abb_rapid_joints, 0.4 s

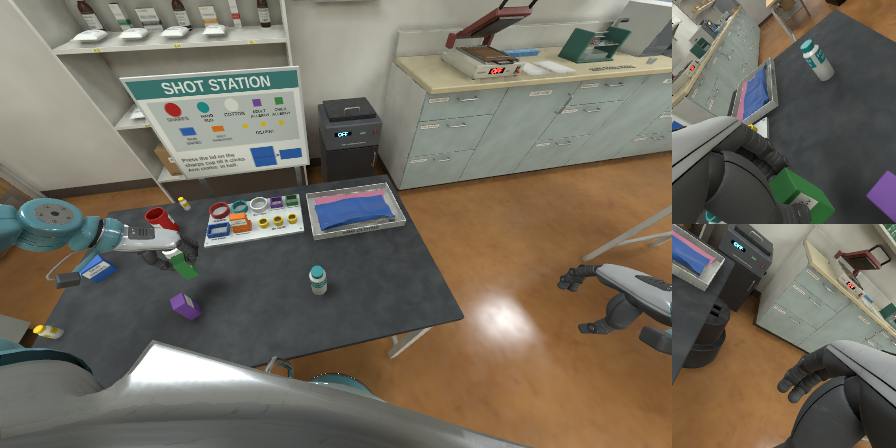R joints 12 111 -35 139 39 -37 75, 356 -377 203, 0 0 -100, 100 -1 0, 62, tips 15 8 124, 21 86 125, 4 85 125. L joints 37 105 -72 112 138 -28 -78, 302 441 127, 0 0 -100, -67 74 0, 23, tips 16 -28 125, 21 -66 125, 4 -66 126. Torso joints 359. Base. Camera 125 17 609, 61 14 -78, 22 -98 0
T_ROB_R: MoveAbsJ [12.0,111.1,-34.7,139.2,39.5,-36.6,75.2], vmax, fine, tool0;
T_ROB_R: g_MoveTo 62.2;
T_ROB_R: Set_thumb [14.7,8.2,124.4];
T_ROB_R: Set_index [21.4,85.5,125.1];
T_ROB_R: Set_middle [3.9,85.3,125.5];
T_ROB_L: MoveAbsJ [37.2,104.8,-72.3,112.3,138.4,-27.6,-78.5], vmax, fine, tool0;
T_ROB_L: g_MoveTo 23.4;
T_ROB_L: Set_thumb [15.6,-27.6,124.5];
T_ROB_L: Set_index [20.7,-66.5,125.5];
T_ROB_L: Set_middle [4.5,-65.6,126.0];
Set_torso [358.7];
Set_base [0.0,0.0,0.0];

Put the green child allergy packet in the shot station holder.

T_ROB_R: g_MoveTo 62.7;
T_ROB_R: Set_thumb [14.8,8.4,124.4];
T_ROB_R: Set_index [21.3,85.3,125.1];
T_ROB_R: Set_middle [4.1,84.9,125.5];
T_ROB_L: MoveAbsJ [25.3,102.2,-54.0,115.0,117.5,-22.4,-44.7], vmax, fine, tool0;
T_ROB_L: g_MoveTo 8.5;
T_ROB_L: Set_thumb [16.2,-37.3,122.4];
T_ROB_L: Set_index [20.4,-61.5,124.4];
T_ROB_L: Set_middle [4.7,-61.0,124.6];
